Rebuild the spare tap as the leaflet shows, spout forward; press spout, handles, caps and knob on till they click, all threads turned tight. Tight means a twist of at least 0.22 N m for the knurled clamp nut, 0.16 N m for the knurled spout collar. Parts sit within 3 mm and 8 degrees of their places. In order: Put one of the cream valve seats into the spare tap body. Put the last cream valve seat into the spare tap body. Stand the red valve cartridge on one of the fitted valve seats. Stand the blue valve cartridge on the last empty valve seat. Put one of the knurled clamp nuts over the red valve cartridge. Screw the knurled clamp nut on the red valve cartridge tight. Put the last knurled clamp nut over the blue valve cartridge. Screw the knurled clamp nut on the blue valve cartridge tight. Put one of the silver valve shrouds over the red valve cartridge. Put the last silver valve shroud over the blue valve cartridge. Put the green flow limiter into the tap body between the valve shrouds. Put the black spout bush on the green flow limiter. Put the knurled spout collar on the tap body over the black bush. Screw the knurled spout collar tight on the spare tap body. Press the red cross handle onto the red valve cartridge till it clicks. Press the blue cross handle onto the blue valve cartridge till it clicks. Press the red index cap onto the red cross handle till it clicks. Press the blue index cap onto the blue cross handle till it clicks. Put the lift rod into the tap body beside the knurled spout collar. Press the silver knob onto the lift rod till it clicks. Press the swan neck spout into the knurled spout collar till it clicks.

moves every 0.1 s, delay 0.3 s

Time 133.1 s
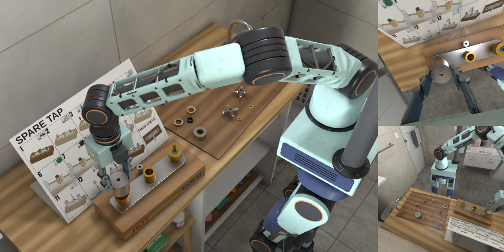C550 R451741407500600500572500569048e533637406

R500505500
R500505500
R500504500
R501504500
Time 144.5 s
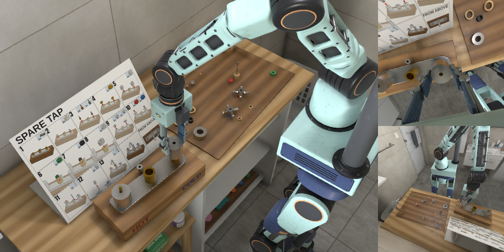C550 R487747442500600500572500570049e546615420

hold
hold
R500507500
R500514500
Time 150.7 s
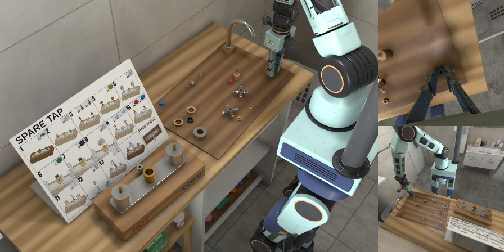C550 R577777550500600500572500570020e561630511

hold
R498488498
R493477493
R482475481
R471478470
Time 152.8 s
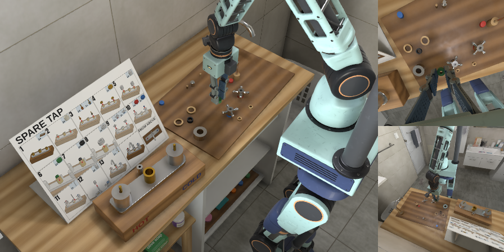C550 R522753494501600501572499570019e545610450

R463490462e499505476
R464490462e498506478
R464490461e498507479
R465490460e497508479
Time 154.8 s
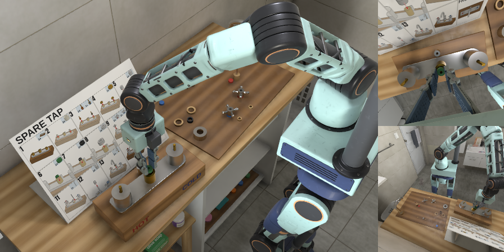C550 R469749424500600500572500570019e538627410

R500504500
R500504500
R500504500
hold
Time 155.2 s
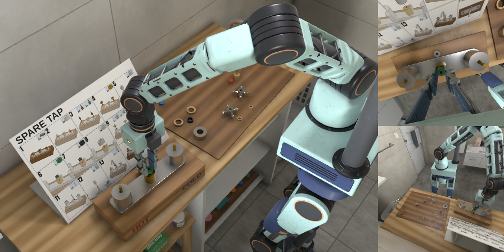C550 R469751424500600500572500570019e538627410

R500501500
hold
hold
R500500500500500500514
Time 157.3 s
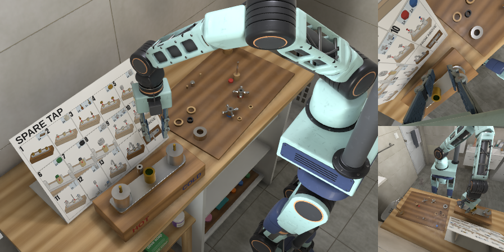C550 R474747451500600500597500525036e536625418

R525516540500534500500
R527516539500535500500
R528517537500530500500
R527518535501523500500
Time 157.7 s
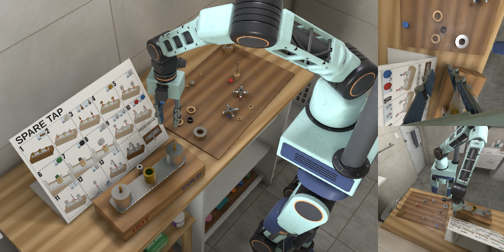C550 R484755473500600500594500466036e530628423

R522519529501514500500e487512517
R515521519500506500500
R508519510
R503514503
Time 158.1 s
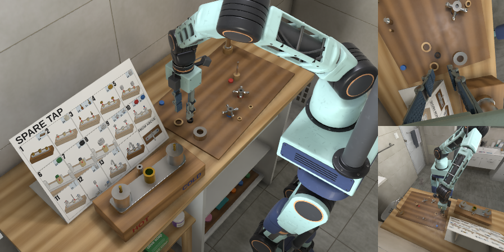C550 R495763489500600500572500431036e525631431

R501508500501500500500
R500504500
hold
hold
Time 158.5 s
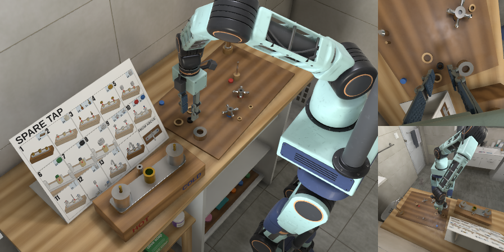C550 R499770493500600500570500429036e521636436

hold
R501508502
R502517504
R502517504
R501512501
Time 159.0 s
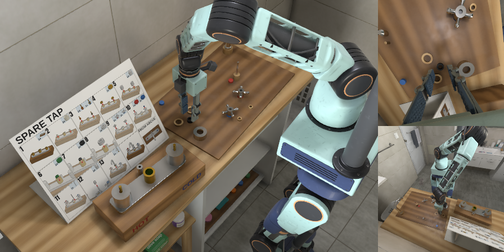C550 R499770493500600500570500428036e520636436

R500506500
R500502500
hold
R500499500500500500473
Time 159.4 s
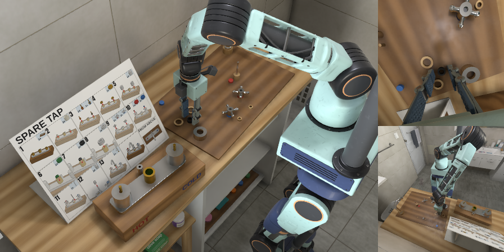C550 R499777494500600500570500428036e518640439

R500500500
hold
hold
hold
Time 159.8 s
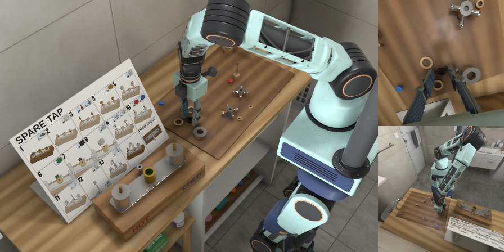C550 R499777494500600500570500428033e517641440

hold
hold
hold
R500488499
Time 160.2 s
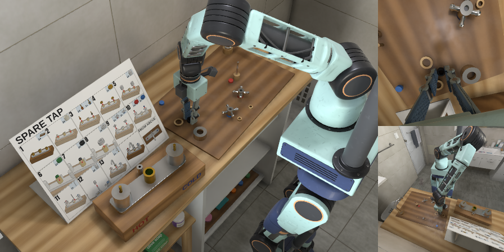C550 R499777494500600500570500428020e517641440

R498475496500499500500
R491467485500494500500e515482479
R484466474500488499500
R479470465500479499500
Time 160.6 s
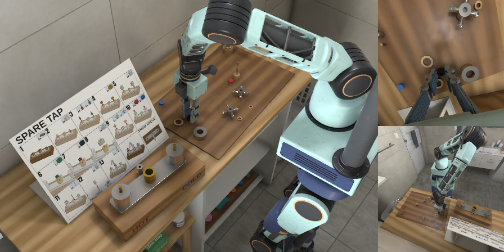C550 R499774494500600500570501429020e518639439

R476475461500471499500
R474480459500467500500
R473483457500466500500e513492483
R473486457499466500500e510496484
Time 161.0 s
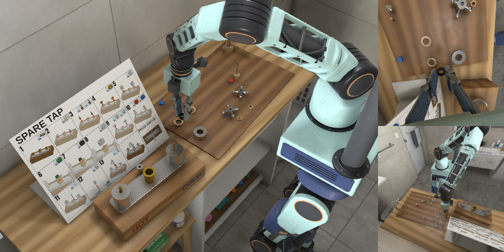C550 R493761484500600500582500443020e526631429

R473487457499465500500
R474487457500465500500
R475486457500466500500
R477486454499466500500
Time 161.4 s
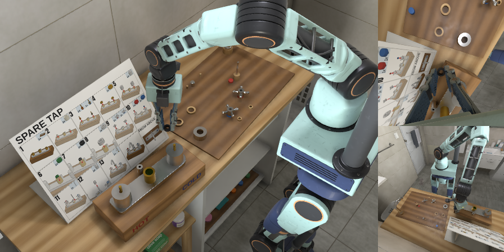C550 R480753463500600500600500498020e532627421

R481487454499468500500
R490488454500473501500
R499492456500480501500e513496485
R505502465499489500500
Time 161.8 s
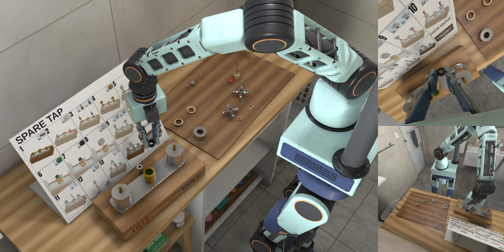C550 R469747443501600500587499549020e535626417

R505512477499495500500
R503515490
R501512497
R500507500
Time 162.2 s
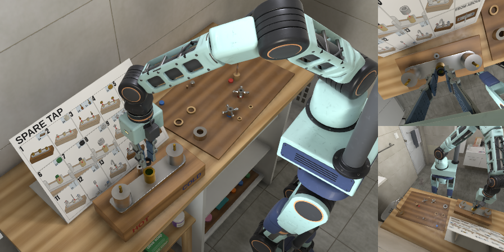C550 R469745426500600500572500569020e539625411

hold
hold
hold
R500501500
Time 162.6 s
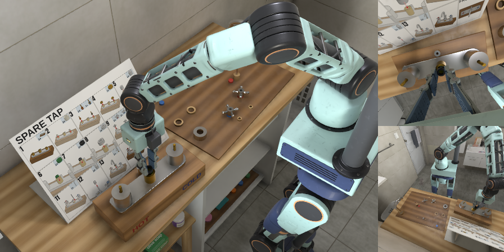C550 R469750424500600500572500570020e538627410

R500503500
R500504500
R500503500
R500504500
R500504500
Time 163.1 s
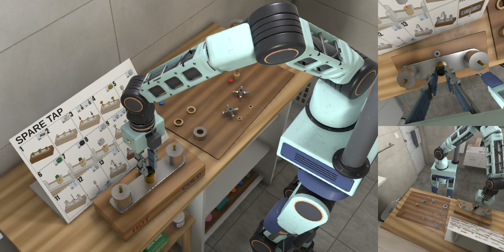C550 R469751424500600500572500570020e538627410

R500503500
hold
hold
hold
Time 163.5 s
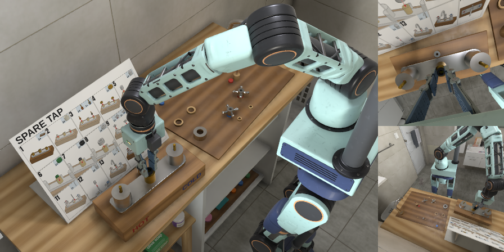C550 R469752424500600500572500570020e537628410

R500500500500500500513
hold
hold
hold
R500494503
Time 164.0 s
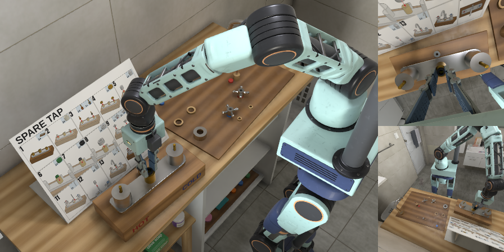C550 R469752424500600500572500570025e537628410

R499484507
R498483519500500500526
R495490537
R497500549
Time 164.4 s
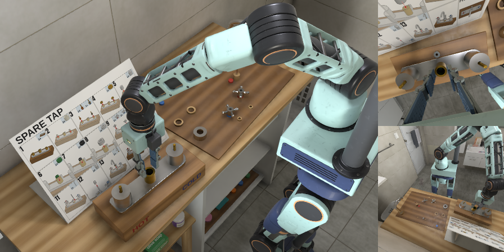C550 R469750425500600500572500570033e537627410

R502507551e487502520
R511511548
R522512543
R532512539
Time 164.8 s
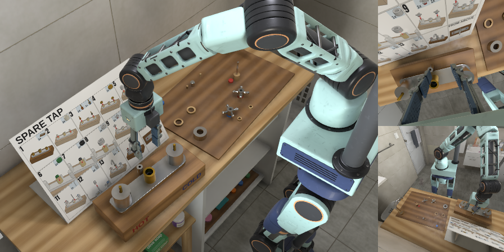C550 R468747442500600499572501570059e536625418

R538511533
R542511530
R543511527
R543512525e506492517
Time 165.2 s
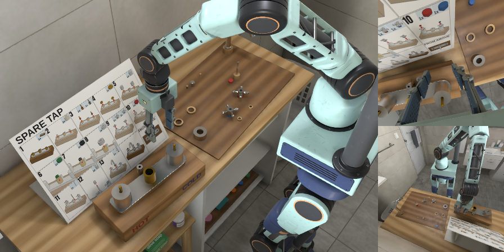C550 R479753461500600499572501570059e534623427

R541514523
R535516520
R525519515
R514519508
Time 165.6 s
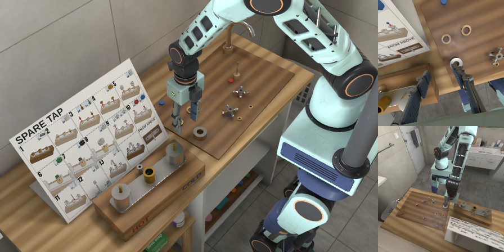C550 R496757471499600500571501570059e537618436

R506516503
R501509501
hold
hold
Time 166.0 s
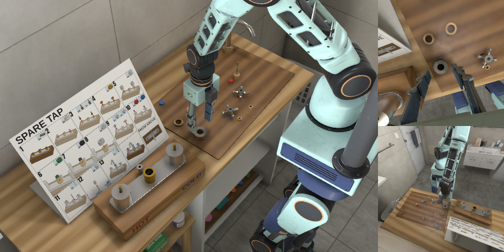C550 R508766478500600500572500570059e535618445

hold
R498508499
R498515499
R498516500
R499514500
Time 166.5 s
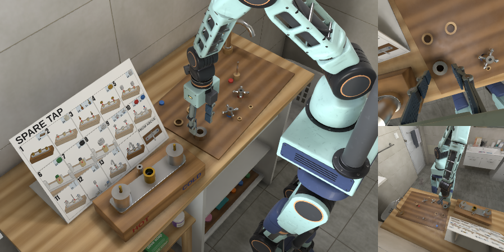C550 R508767478500600500572500570059e534620446

R500511500
R500507499
R500503500
R500501500
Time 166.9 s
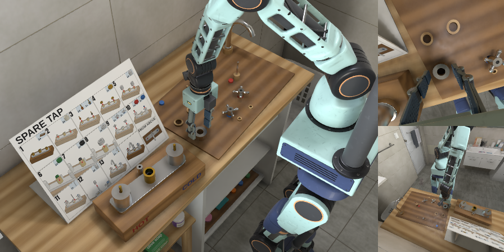C550 R507774478500600500572500570059e529624448

hold
R500500500500500500473
hold
hold
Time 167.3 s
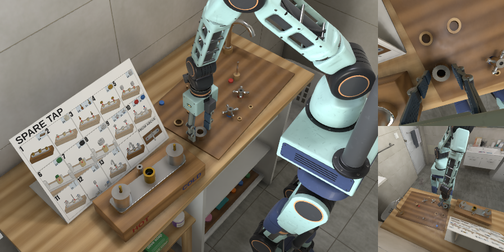C550 R507776477500600500572500570059e528625450

hold
hold
hold
hold
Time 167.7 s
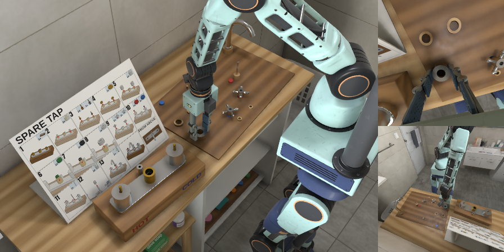C550 R507776477500600500572500570043e528625450

hold
R499487500
R497473498500498500500
R488464493500486500500
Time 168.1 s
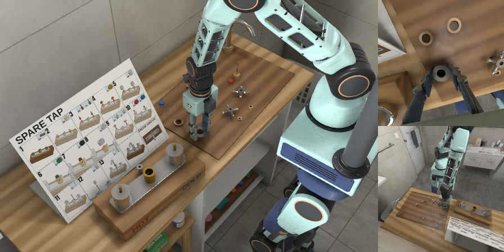C550 R507776477500600500572500570042e528625450

R478463489500472500500e518484479
R473470489501461499500
R473480489501454499500
R473486488500452500500
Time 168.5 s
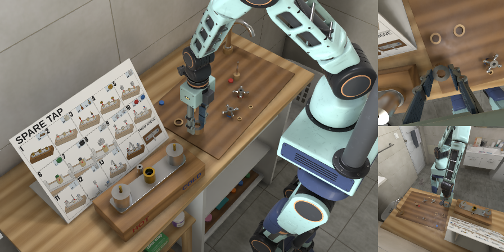C550 R504766476499600500565501576042e534619445

R473488488500452501500
R474490487500452501500
R475490486500452500500
R476489484500452500500e498501504
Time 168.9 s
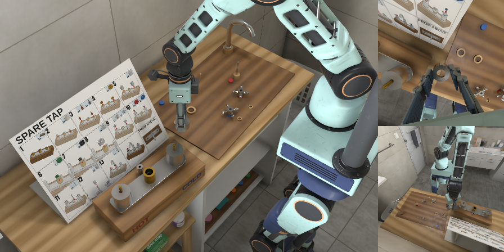C550 R491755470500600500495500600042e538616442

R478489481500452501500e499501502
R481489478500452501500
R483489477500453500500
R486489475500452500500
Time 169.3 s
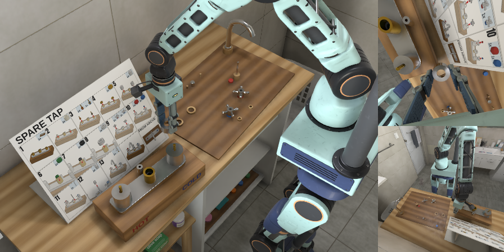C550 R480750463500600500428500570042e537616445

R489489474500452500500
R492489472500452500500
R494489472499452500500e502498500
R496490471499452500500e502498499
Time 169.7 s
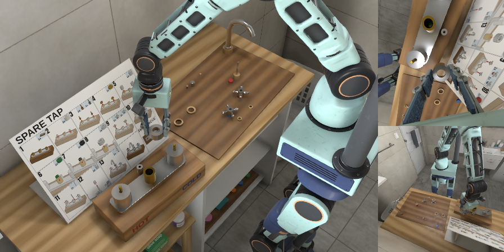C550 R473746452500600500400500503042e537616447

R497491469500453500500e501499501
R498494464500455500500e499501498
R498499461500461500500
R498510468500475500500
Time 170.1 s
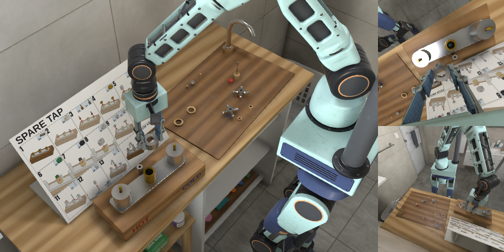C550 R471742441500600500418500442042e538615447

R499520479499488500500
R500520490499496500500
R500513497
R500506500
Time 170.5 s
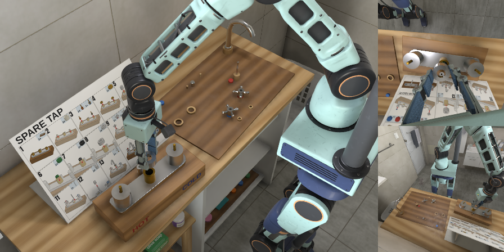C550 R470743425500600500464500407042e536617445

hold
hold
hold
R500501500
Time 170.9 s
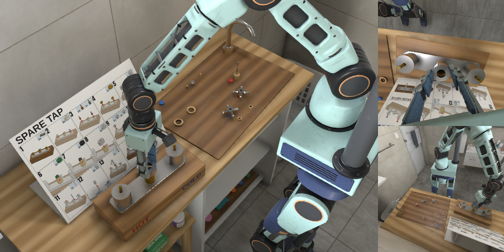C550 R470748423500600500466500406042e533620444

R500502500
R500503500
R500503500
R500503500
R500503500
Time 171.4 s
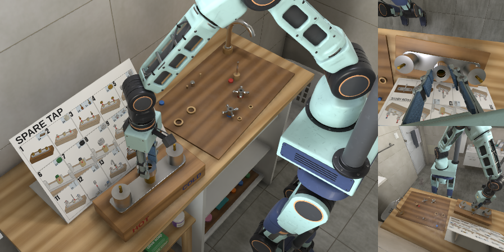C550 R470749423500600500466500406042e533620444

R500502500
hold
hold
R500502500
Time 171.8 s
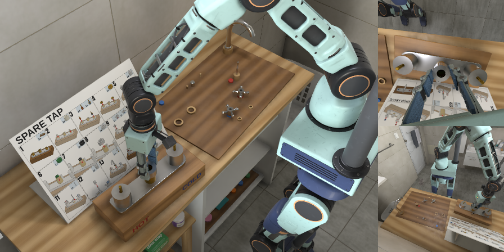C550 R470751423500600500466500406042e532621444

R500505500
R500505500
R500503500500503500500
R500502500500523500500
R500501500500546500500
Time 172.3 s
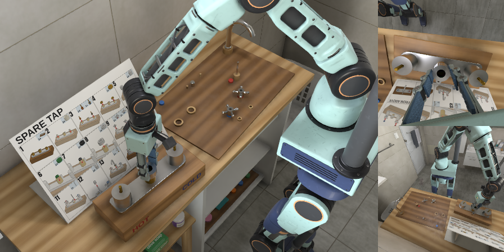C550 R470752423500600500466500406042e531622444

R500501500500556500500
R500501500500556500500e504500478
R500501499500556500500
R501501499500557500500
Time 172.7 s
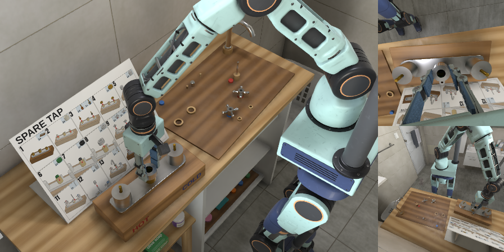C550 R470753423500600500435500424042e531622440

R501501499500556500500
R501501499500556500500
R501501499500556500500e504503478
R501501499500557500500
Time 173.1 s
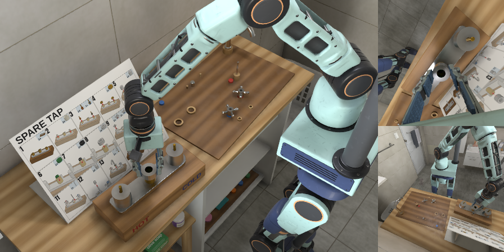C550 R470753423500600500400500501042e533622432

R502501499500556500500
R502501499500556500500
R502501498500556500500
R502501498500556500500e504508477
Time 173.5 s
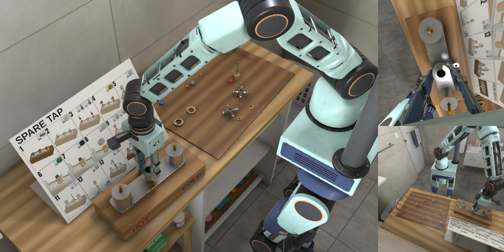C550 R469753424500600500435500576042e534623423

R502501498500556500500
R502501497500557500500
R502501497500557499500
R502501497500556499500e504511479
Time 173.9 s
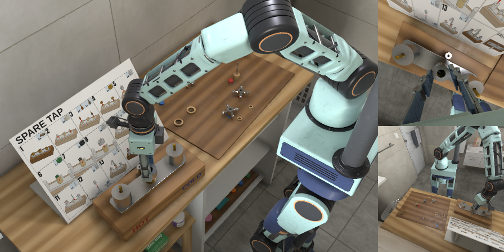C550 R469753424500600500505500600042e536626415

R502501497500556500500
R502501496500556500500
R502501496499556500500e503513481
R502501496499556500500e504515480
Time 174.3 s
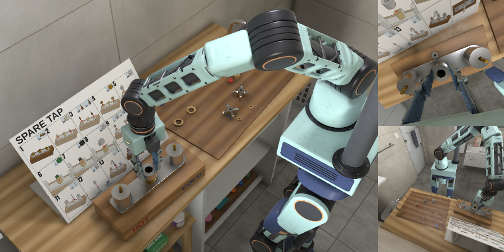C550 R469753425500600500586500551042e538630407

R502501496500556500500
R502501496500552500500
R501501496499532500500
R501501496
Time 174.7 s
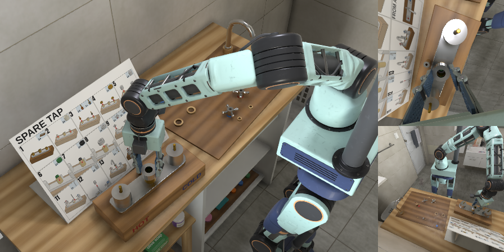C550 R470753425500600500595500468042e539635398

R501501496499501500500
hold
R501501496499499500511
hold
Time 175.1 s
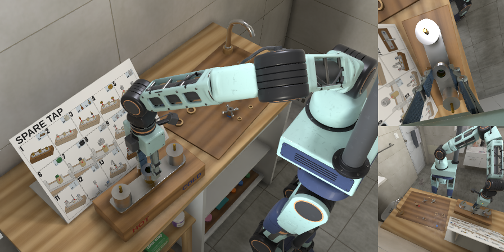C550 R470753425500600501567501426042e540638395

hold
hold
R500500501500496500500
R499500502500476500500
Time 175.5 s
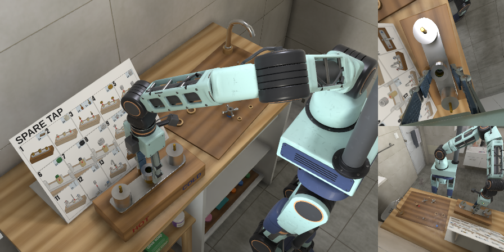C550 R470753423500600500567500426053e540638395

R499499503500455500500e496490513
R499499503500445500500
R499499501500443500500
R500500500500443500500
